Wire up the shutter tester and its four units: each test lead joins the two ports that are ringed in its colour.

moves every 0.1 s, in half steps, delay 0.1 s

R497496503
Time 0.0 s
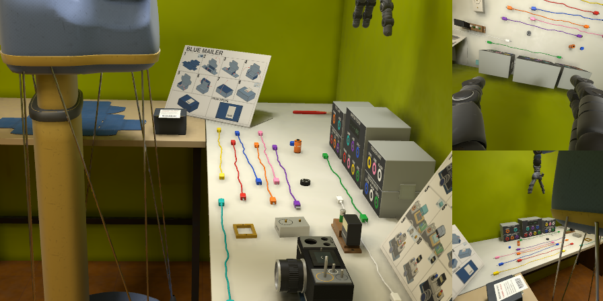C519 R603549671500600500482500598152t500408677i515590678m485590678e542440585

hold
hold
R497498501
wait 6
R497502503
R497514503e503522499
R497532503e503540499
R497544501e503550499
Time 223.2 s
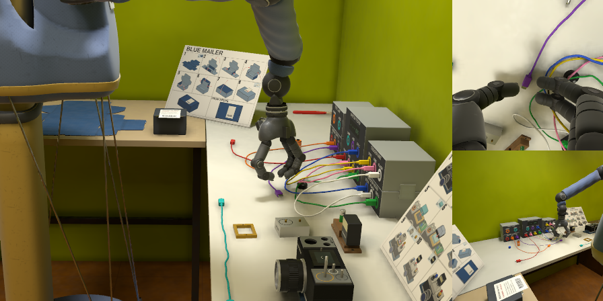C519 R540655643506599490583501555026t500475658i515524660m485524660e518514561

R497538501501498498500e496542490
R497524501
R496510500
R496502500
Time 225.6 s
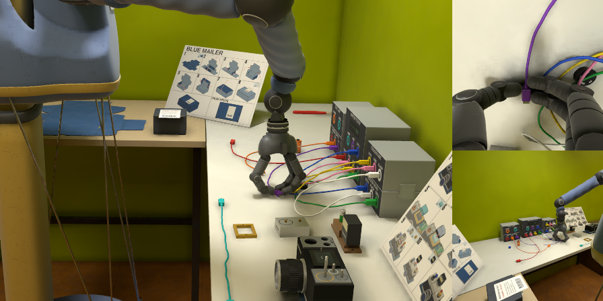C519 R540665643504599490595499532011t500479659i515508659m485517660e519523561

Rt500505499i500499500m500497499
Rt500511496i500495497m500492497
Rt500516492i500491494m500488494
Rt500516491i500489493m500487493
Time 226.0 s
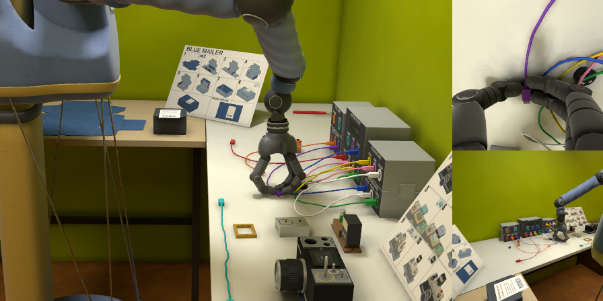C519 R540665643504599490595500532008t500481658i515507659m485516660e519523561

Ri500488494
hold
hold
R496488500
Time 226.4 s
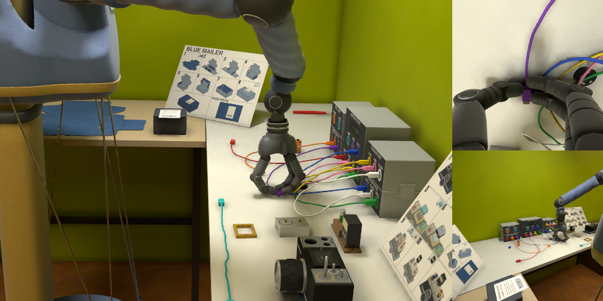C519 R540665643504599490595499532006t500482658i515507659m485515660e519523561

R497476501
R500452504500496500500
R504432510500490500500t500512494i500490495m500490496
R511414526500474500500t500511494i500491495m500491496e501454503
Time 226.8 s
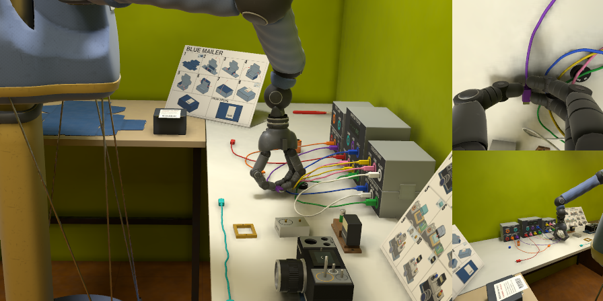C519 R540660643504599490594499533006t500482658i515507660m485515660e518521560

R519406538501458498500t500513493i500490494m500489495e503450508
R529410551501450498500t500514492i500489494m500488494e506454511
R536422555501448498500t500516491i500488493m500487493e511460520
R542440567503446499500e521466534
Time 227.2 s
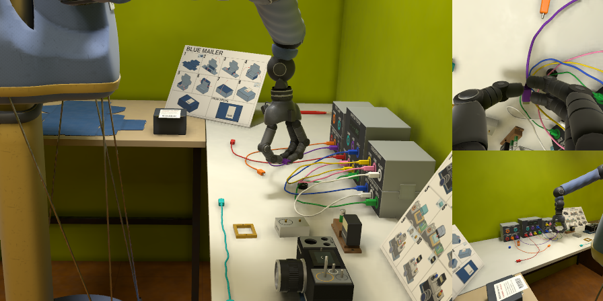C519 R544643649507599492584498554007t500482658i515507660m485515660e519511562

R549462578503446499500
R556480587503446499500i500487493
R560492593504446500500
R564502588505448498500e534502559
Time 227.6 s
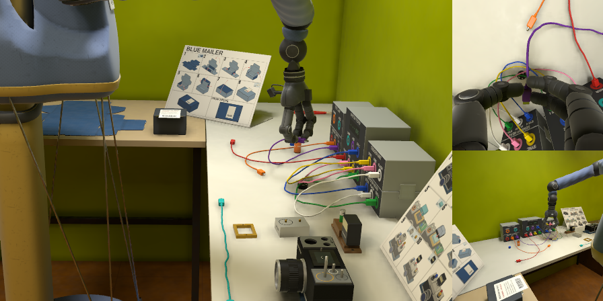C519 R556632667510599498551496586006t500482658i515507660m485515660e525505572

R566508576505448498500e529506551
R569518554505450498500e522514541
R567530531504456500500e516520526
R564530513504468500500e510522517
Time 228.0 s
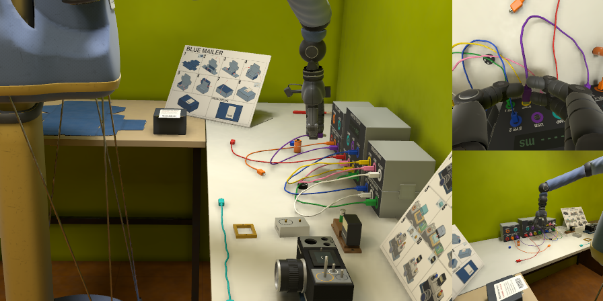C519 R571635684509599505514494599006t500482659i515507660m485515660e533505585

R557526503503478499500e508518512
R544522498e507516514
R534512501501498498500
R516504502t500514492i500489494m500488494
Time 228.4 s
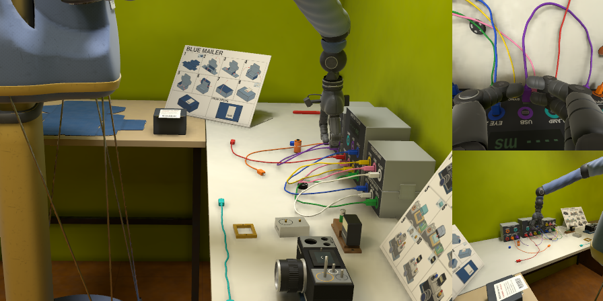C519 R583641686507599508496492600006t500482659i515507660m485515660e535508590

R504496501501500498500t500511494i500491495m500490495
hold
R497496501501500498500
R499498502
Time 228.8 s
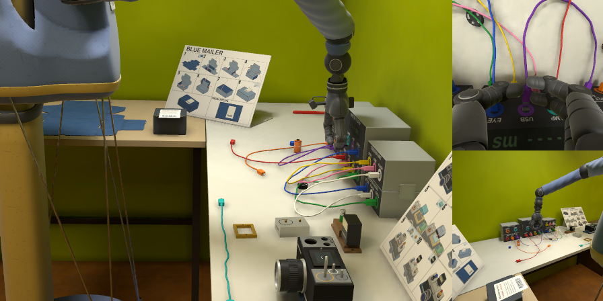C519 R587642686508599509495491600006t500482659i515507660m485515660e535509591

R507500503500498500500
R514500503499498502500
R514500503499498502500
R510500502
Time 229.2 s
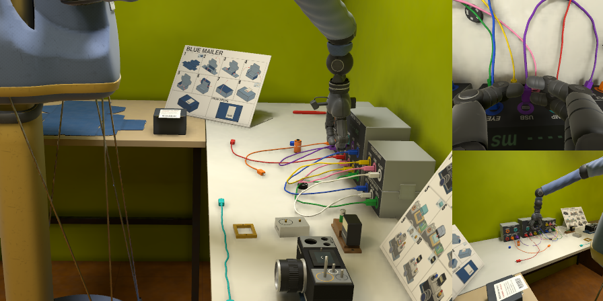C519 R588642686508599509495491599006t500482659i515507660m485515660e536510592

R509498499500500500500
R506498500
R508498501t500512493i500490495
R510498502t500514492i500489494m500488494
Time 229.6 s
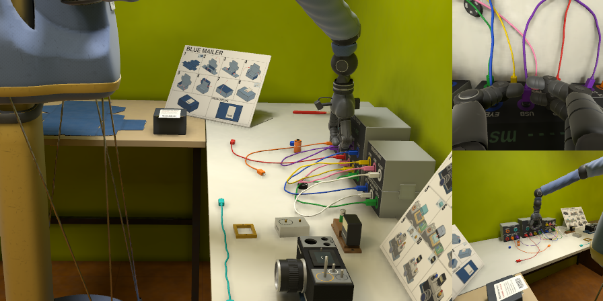C519 R591643686507599509494491599006t500482659i515507660m485515660e536510593

R509498499t500515491i500488493m500487493
Rt500516491i500487493m500486493
hold
hold
R513498501t500523485i500481488m500480489
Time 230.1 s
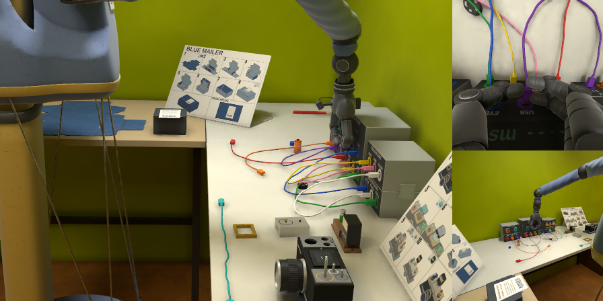C519 R592643686507599509495492600006t500483659i515507660m485515660e537510594

R519498501t500527480i500477484m500476485
R521498502t500528479m500476485
R521498502i500476484m500476485
hold
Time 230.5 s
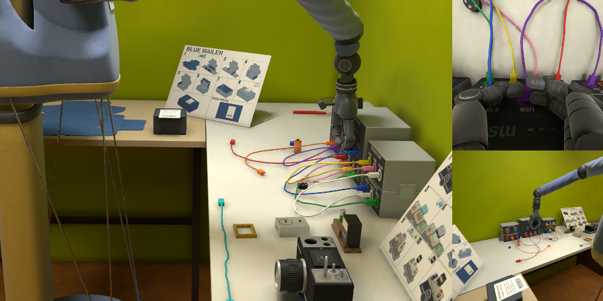C519 R593642686507599508495492600005t500483659i515507660m485514660e537510595

hold
R506498500
R497498501
R496498500e499498497
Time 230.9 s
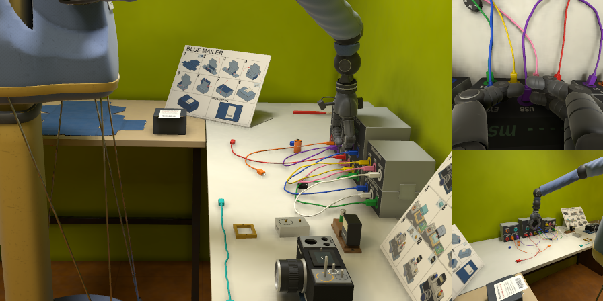C519 R593642686507599508494492600005t500483659i515506660m485514660e537511595

R496498500
hold
hold
R497498501502500501500t500526482i500480487m500478487
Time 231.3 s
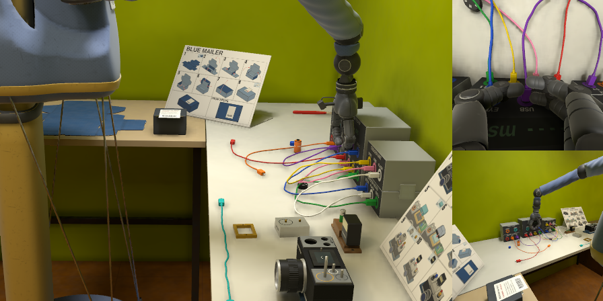C519 R593642686507599508494492599005t500483659i515506660m485514660e537509595

Rt500514490i500494494m500490493
Rt500499497i500510499m500503498
Rt500493499i500516500m500508499
Rt500492500i500516501m500508500
